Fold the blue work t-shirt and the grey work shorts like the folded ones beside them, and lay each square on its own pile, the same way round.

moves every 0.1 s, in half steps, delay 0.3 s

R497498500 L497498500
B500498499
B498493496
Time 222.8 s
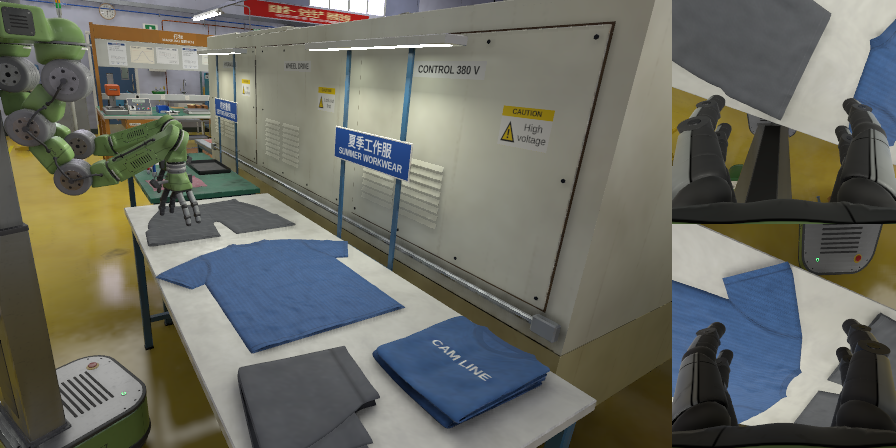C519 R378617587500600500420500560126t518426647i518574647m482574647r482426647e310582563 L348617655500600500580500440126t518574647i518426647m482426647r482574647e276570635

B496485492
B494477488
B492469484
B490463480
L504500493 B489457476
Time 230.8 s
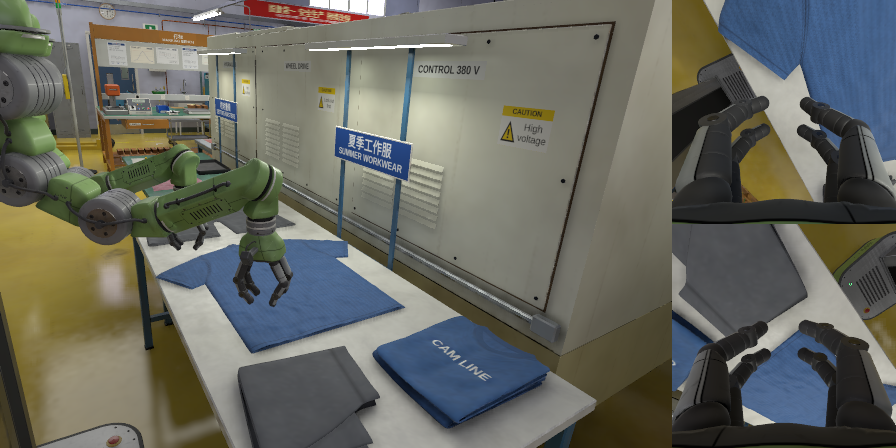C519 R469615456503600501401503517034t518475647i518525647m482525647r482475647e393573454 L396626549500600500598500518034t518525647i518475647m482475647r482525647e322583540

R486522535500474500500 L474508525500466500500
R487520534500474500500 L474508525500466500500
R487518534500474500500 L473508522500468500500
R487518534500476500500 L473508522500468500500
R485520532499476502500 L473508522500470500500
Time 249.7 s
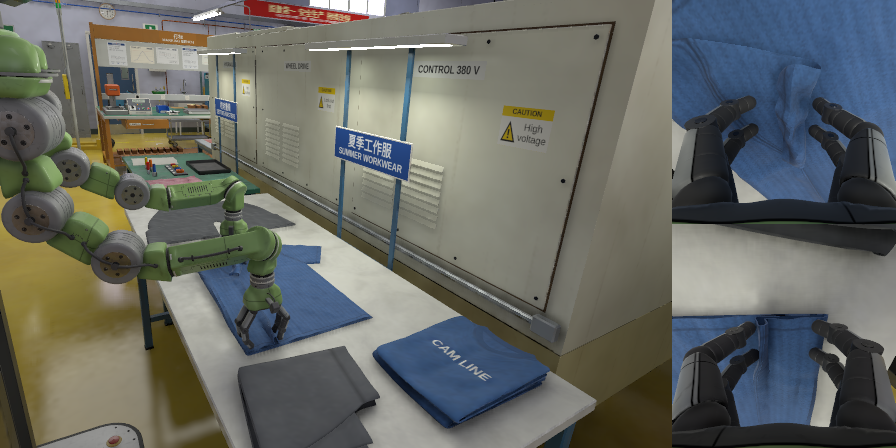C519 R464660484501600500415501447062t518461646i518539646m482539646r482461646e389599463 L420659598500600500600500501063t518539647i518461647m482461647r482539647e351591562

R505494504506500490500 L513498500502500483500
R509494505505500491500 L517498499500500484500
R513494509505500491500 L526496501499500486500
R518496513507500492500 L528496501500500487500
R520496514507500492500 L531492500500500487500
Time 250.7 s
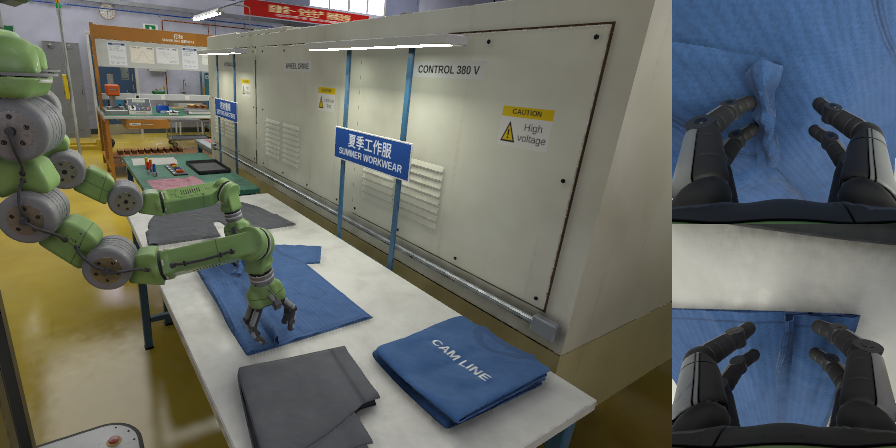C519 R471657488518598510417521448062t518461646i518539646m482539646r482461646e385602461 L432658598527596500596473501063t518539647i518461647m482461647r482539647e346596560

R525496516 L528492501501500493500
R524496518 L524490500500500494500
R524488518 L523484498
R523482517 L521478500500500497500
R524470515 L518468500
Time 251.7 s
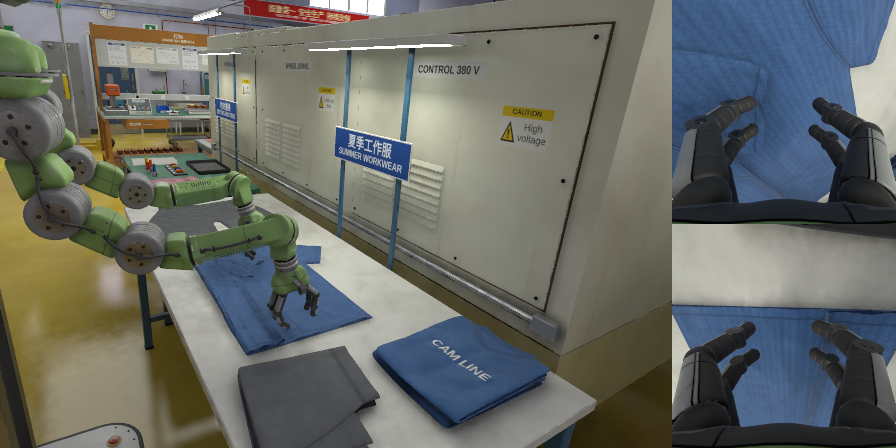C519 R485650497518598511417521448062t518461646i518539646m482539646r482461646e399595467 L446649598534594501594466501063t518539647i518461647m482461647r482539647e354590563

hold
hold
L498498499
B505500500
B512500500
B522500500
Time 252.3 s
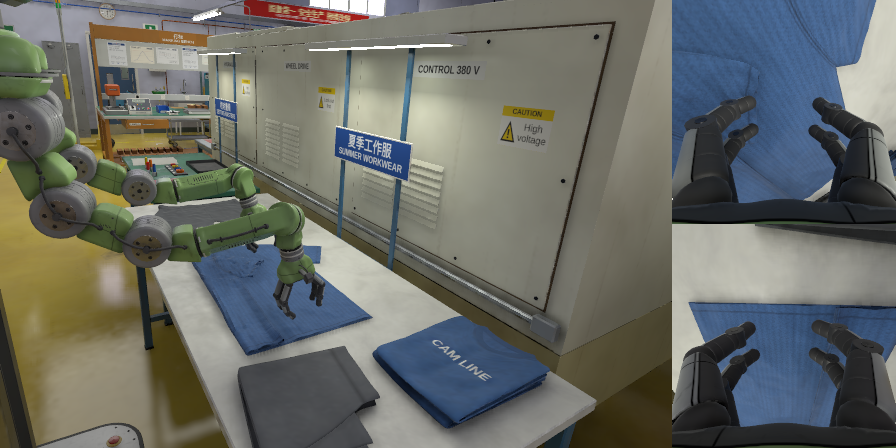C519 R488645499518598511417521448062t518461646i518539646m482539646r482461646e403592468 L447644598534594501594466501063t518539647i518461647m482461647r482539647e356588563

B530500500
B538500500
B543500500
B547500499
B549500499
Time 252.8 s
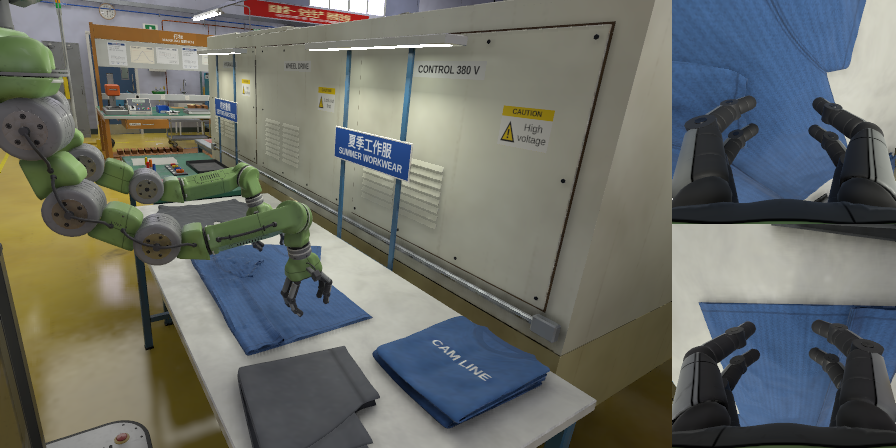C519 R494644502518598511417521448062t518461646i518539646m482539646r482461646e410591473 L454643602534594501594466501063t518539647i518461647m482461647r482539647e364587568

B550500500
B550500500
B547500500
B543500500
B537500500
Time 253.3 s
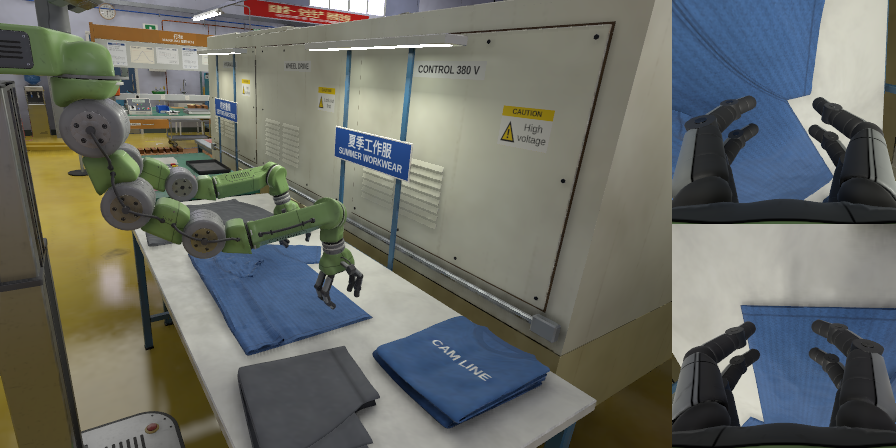C519 R516645515518598511417521448062t518461646i518539646m482539646r482461646e431592485 L476644615534594501594466501063t518539647i518461647m482461647r482539647e385588580

B530500500
B522500500
B513500500
hold
L494496498
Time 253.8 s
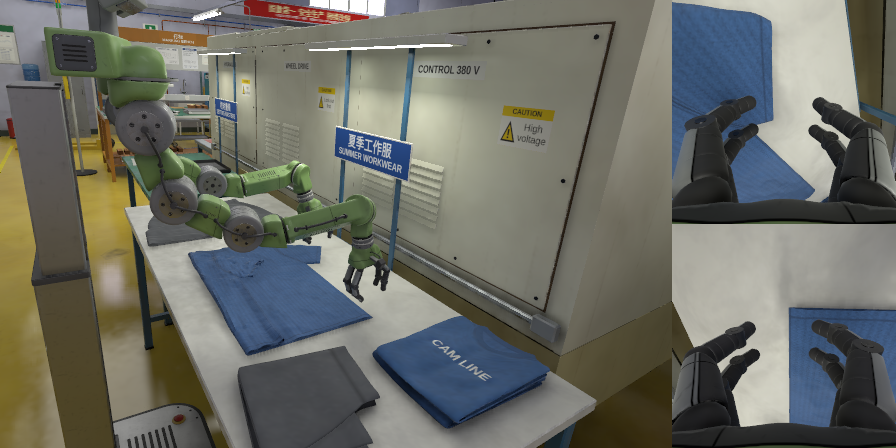C519 R535645526518598510417520448062t518461646i518539646m482539646r482461646e449592496 L495644626534594500594466501063t518539647i518461647m482461647r482539647e403588591

R496496499
hold
hold
hold
R500498500 L500498500
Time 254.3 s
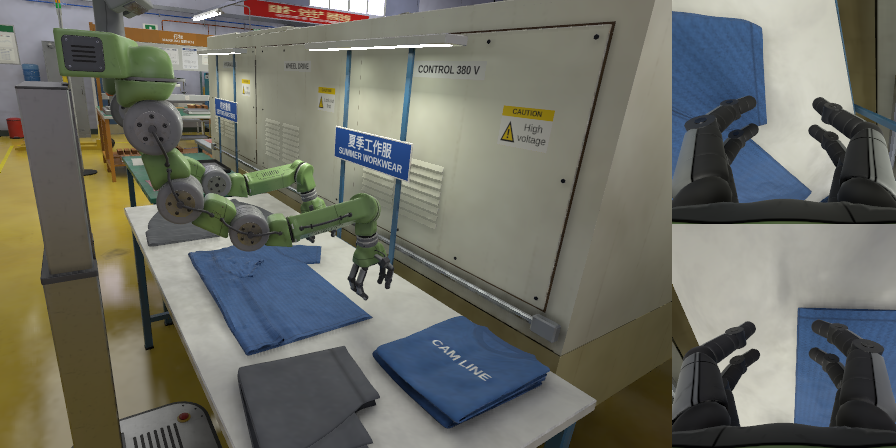C519 R536644527518598511417521448062t518461646i518539646m482539646r482461646e452592497 L496643627534594501594466500063t518539647i518461647m482461647r482539647e405588592

Re502506501 Le502506501
Re504514501 Le503514503
Re506520502 Le503520503
Re507520504 L497496500e506522502
Re507520504 Le507524504
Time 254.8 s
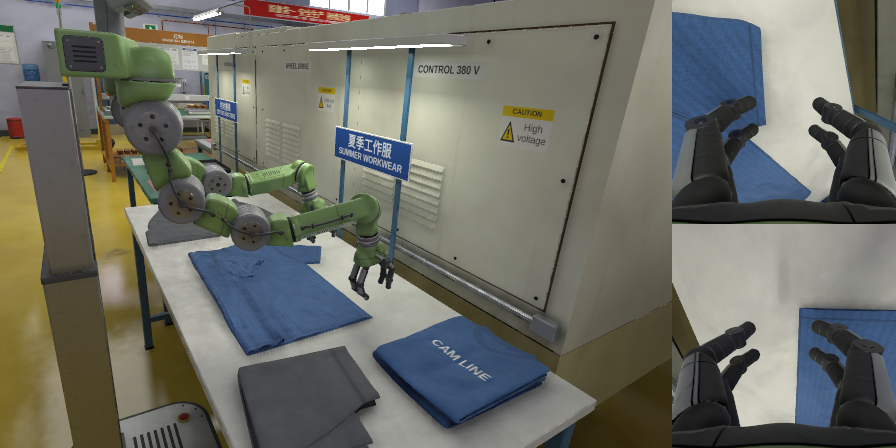C519 R537645528518598511417521448062t518461646i518539646m482539646r482461646e452592497 L497644627534594501594466501063t518539647i518461647m482461647r482539647e406588592

Re509520502 Le507522504
R497498500e509520502 Le507518504
Re509516502 Le507516504
Re507514504 Le506514502
Re507512504 L497500500e506512502
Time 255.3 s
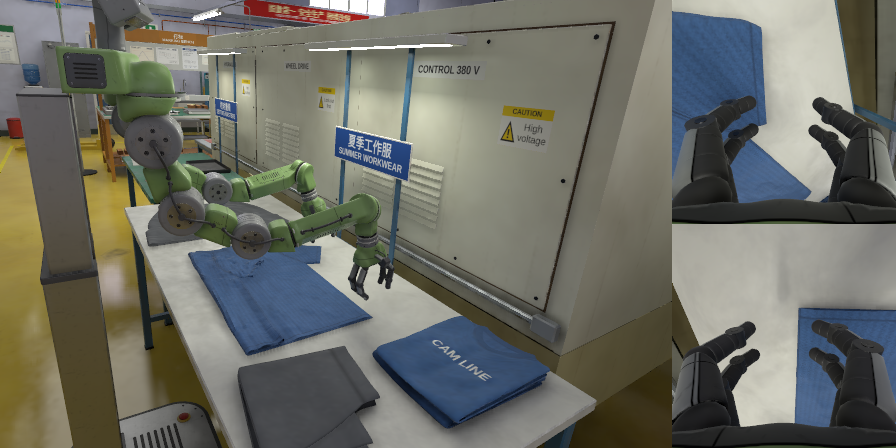C519 R537645528518598511417521448062t518461646i518539646m482539646r482461646e453598498 L497644627534594501594466500063t518539647i518461647m482461647r482539647e406595593

R497500500e506510502 Le506510502
Re506508502 Le506508502
Re506504502 Le506504502
hold
L497498497
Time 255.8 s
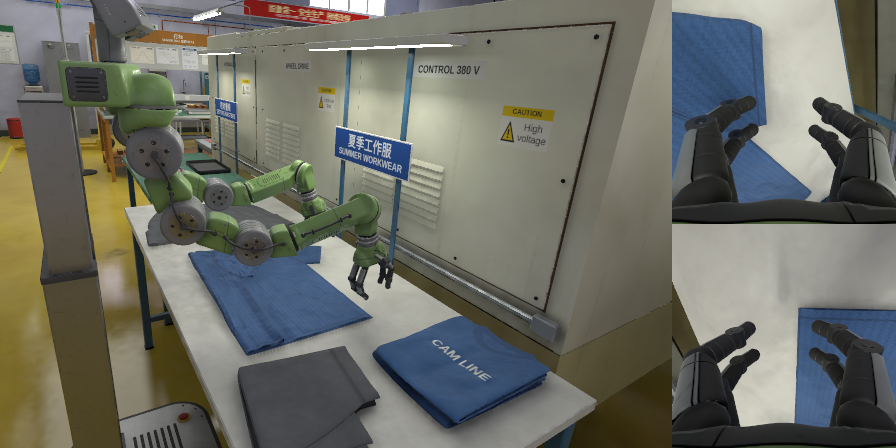C519 R537645528518598511417521448062t518461646i518539646m482539646r482461646e454602498 L497644627534594501594466500063t518539647i518461647m482461647r482539647e407599593

hold
R494500498t500504500i500496500m500496500r500504500e504508501 L495500503500500503500t500496500i500504500m500504500r500496500e506504505
R487504494496500505500t500509500i500491500m500491500r500509500 L485506514501500508500t500490500i500510500m500510500r500490500
R478508492495500509500t500512500i500488500m500488500r500512500 L479510521500500516500t500488500i500512500m500512500r500488500
R475510492495500509500t500508500i500492500m500492500r500508500 L476512525500500518500t500492500i500508500m500508500r500492500
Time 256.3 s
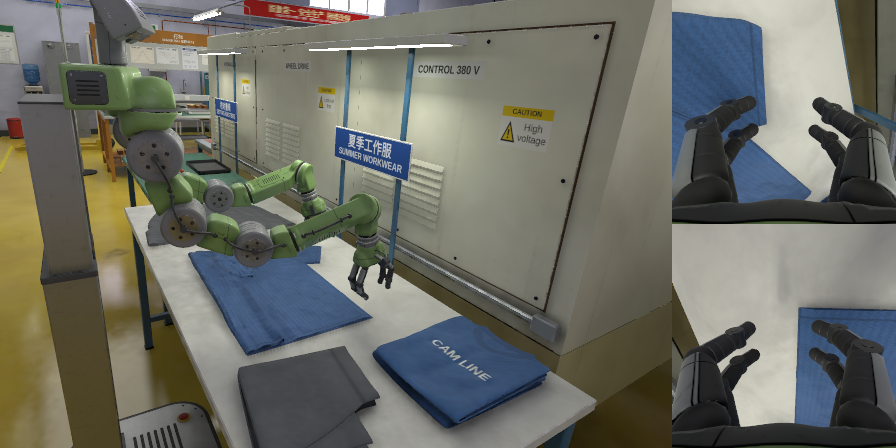C519 R537645528518598511417521448062t518461646i518539646m482539646r482461646e454603498 L497644627534594501594466500063t518539647i518461647m482461647r482539647e407600593

R475516489494500510500t500508499i500488498m500488498r500512498 L478516523499500520500t500491497i500513497m500513497r500487497
R479516490494500510500t500502500i500498500m500498500r500502500 L480518520499500520500t500497500i500503500m500502500r500497500
R482516493494500510500t500505499i500493499m500493499r500506499 L483520517500500518500t500495499i500506499m500506499r500494499
R484520494494500510500t500513496i500483495m500483495r500517495 L487522515500500518500t500488497i500515496m500515496r500485496
R488520495495500509500t500501500i500499500m500499500r500501500 L490524512500500518500t500501501i500499501m500500501r500501501
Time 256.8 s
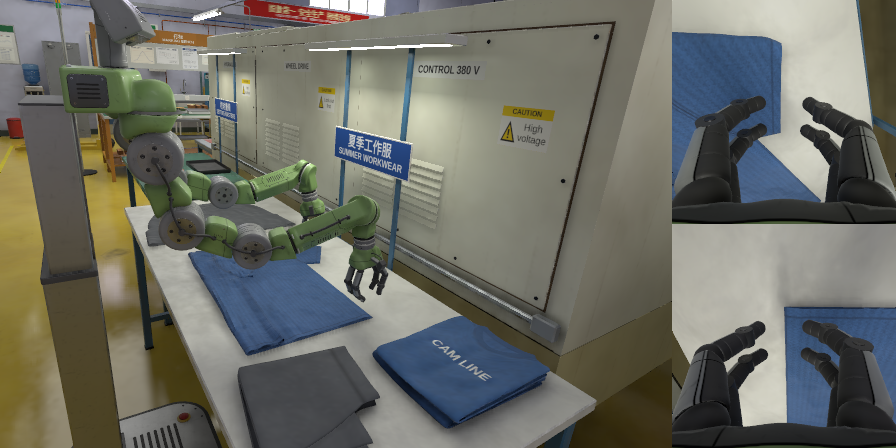C519 R532648526511599507416513448039t518473646i518527646m482527646r482473646e453604498 L492647632522598500598478501038t518527647i518473646m482473646r482527646e411597596

R491522495495500509500t500497502i500504502m500505502r500496502 L493522508500500518500t500504501
R494524498493500508500t500492503i500510503m500510503 L493524502500500516500
R496530499 L496526502501500508500r500504501
R497532500499500502500t500499500 L496532499m500498500
R496532499 L496532499500500500500
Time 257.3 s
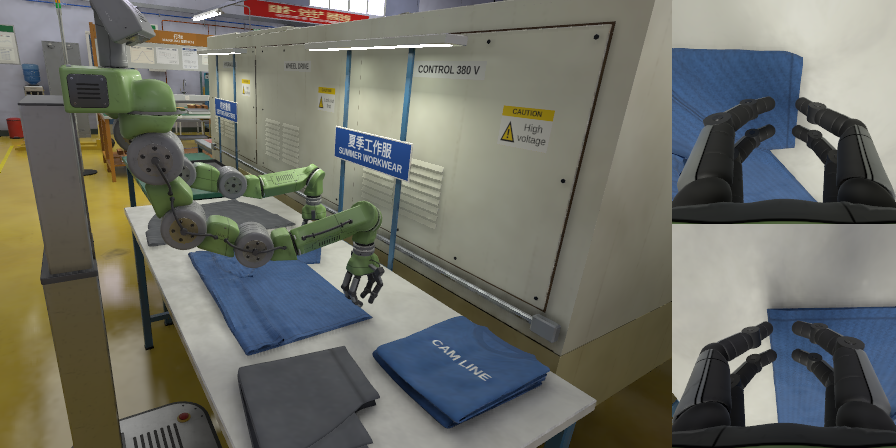C519 R529653524503600502415503447025t518478646i518519645m482519645r482480645e455603499 L489653636504600500600496501027t518522646i518480646m482480646r482521646e418589600

R497528500 L496528499
R498520499 L496520499
R498512499 L497514497
R498504499
hold
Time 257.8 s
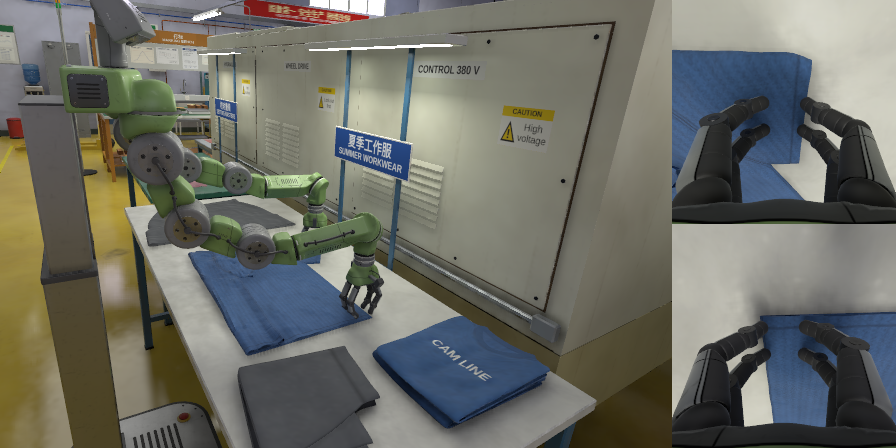C519 R528662524500600500415500447034t518475647i518525647m482525646r482475647e455605499 L489662636500600500600500500034t518525646i518475647m482475647r482525647e421586601

Lr500501500
hold
Rm500501501r500499500
hold
Rt500504500i500497501m500497501r500504500 Lt500497500i500504500m500504500r500497500
Rt500505500i500496500m500495500r500505500 Lt500496500i500505500m500505500r500496500
Rt500505500i500495500r500505500 Lt500496500i500505500
Rt500505500i500495500m500494500r500505500 Lt500496500i500505500m500505500r500496500
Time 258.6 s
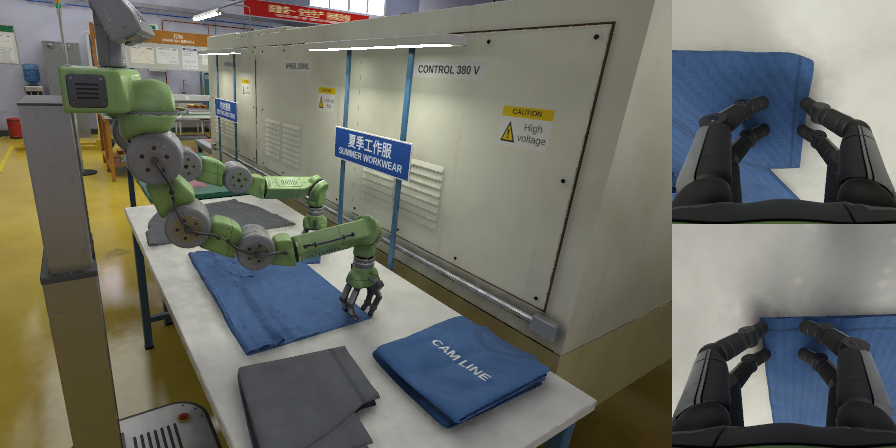C519 R529663524500600500415500447034t518475647i518525646m482525646r482475647e455605499 L489663636500600500600500500034t518525646i518475647m482475646r482524646e421585601

Rt500505500i500495500m500495500r500505500 Lt500496500i500505500m500505500r500496500
Rt500505500i500496500m500495500r500505500 Lt500496500i500505500r500496500
Rt500505500i500496500m500495500r500505500 Lt500496500i500505500m500505500r500496500
Rt500505500i500496500m500495500r500505500 Lt500496500i500505500m500505500r500496500
Rt500505500i500496500m500495500r500505500 Lt500496500i500505500r500496500
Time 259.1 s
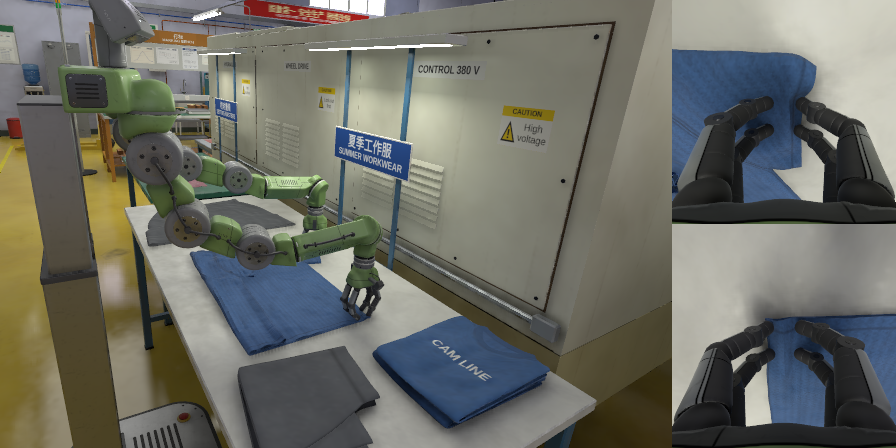C519 R529663524500600500415500447021t518482647i518519646m482519647r482481647e455605499 L489663636500600500600500500022t518519646i518481647m482481646r482520646e421585601

Rt500505500i500496500m500495500r500505500 Lt500496500i500505500m500505500r500496500
Rt500505500i500496500m500495500r500505500 Lt500496500i500505500m500505500r500496500
Rt500505500i500496500m500495500r500505500 Lt500496500i500505500m500505500r500496500
Rt500505500i500496501m500495500r500506500 Lt500496500i500505500m500505500r500496500
Rt500506500i500496501m500495500r500506500 Lt500496500i500506500m500505500r500496500
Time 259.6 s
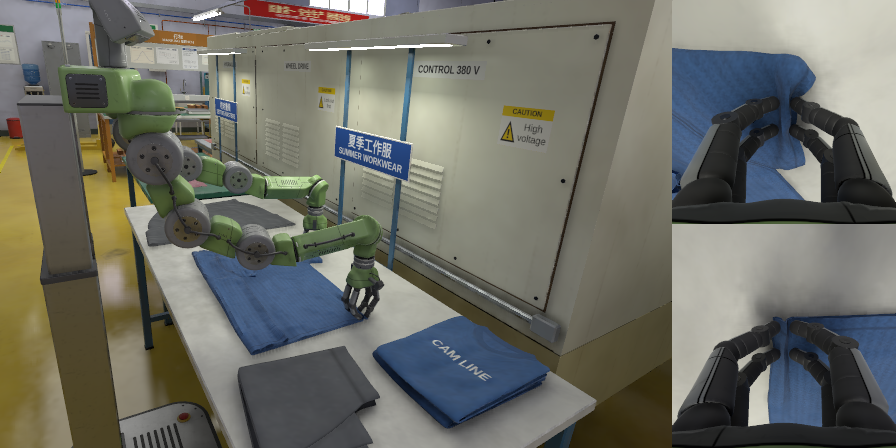C519 R529663524500600500415500447008t518490647i518514646m482513646r482488647e455605499 L489663636500600500600500500010t518513646i518488647m482487646r482514646e421586601

Rt500506499i500495500m500494500r500507499 Lt500496500m500505500r500496500
Rt500506499i500493499m500494499r500508499 Lt500495500i500507499m500506500r500495500
Rt500503499i500498499m500492499r500504499 L496504499t500494500i500502499m500506500
Rt500511495i500486494m500486494r500515493 Lt500499499m500507499r500494499
Rt500521488i500472485m500472484r500529483 Lm500503498r500492499
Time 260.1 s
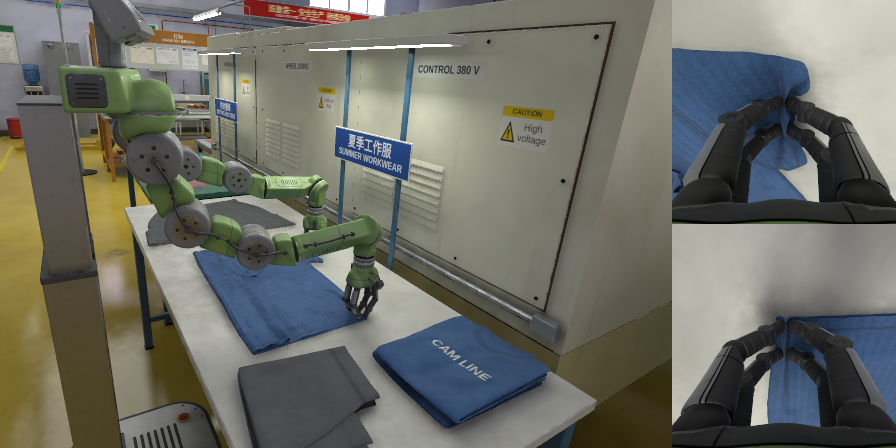C519 R529662524500600500415500447001t518495648i518512648m482510648r482492648e455605499 L489663636500600500600500500002t518509647i518492648m482492647r482511647e421585601

Rt500529481i500460474m500461473r500540471 Lt500495498i500507497m500507497r500494497
Rt500529481i500460473m500460472r500541470 Lt500484494i500521490m500522489r500480490
Lt500475487i500533479m500535478r500468479
Lt500471482i500540472m500541471r500461473
hold
hold
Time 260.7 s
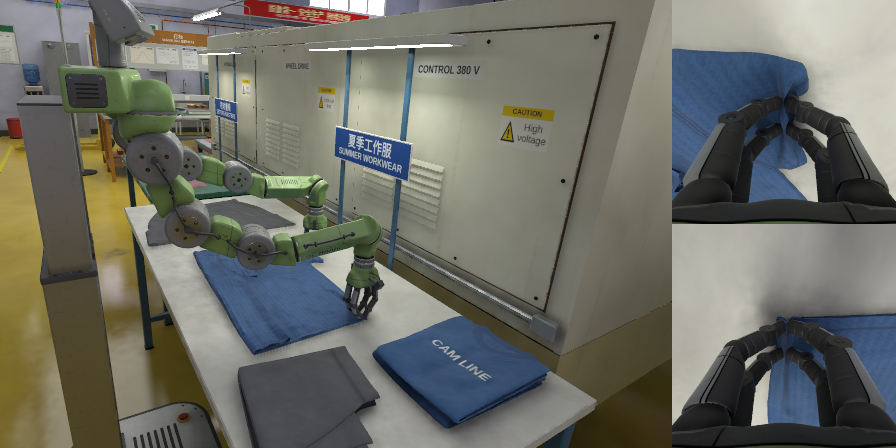C519 R529662524500600500415500447000t518496647i518511647m482509648r482493648e455605499 L489663636500600500600500500001t518508647i518491648m482492648r482510648e421585602

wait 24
R496496499 L494484498501498498500
R494486498500500500500 L491462495501494496500
R494478498 L488448495501490496500
R493472496501500498500 L485444493501490496500
R491472495 L482446490502490494500
R490474494501500498500 L479450487502488494500
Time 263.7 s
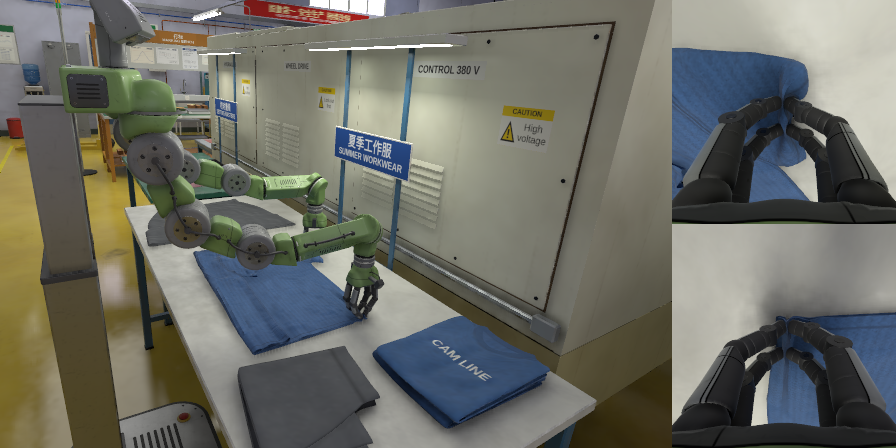C519 R528662524500600500415500447000t519497647i518511647m482509648r482493648e455605499 L489660636502600501600498502000t518507647i518491648m482493648r482509647e419589600

R491474495 L475452486501486493500
R488478495 L473454485501486493500
R487478494500500500500 L472458484501486493500
R487480491 L469460481501486493500
R487480491501500498500 L464462480501484493500
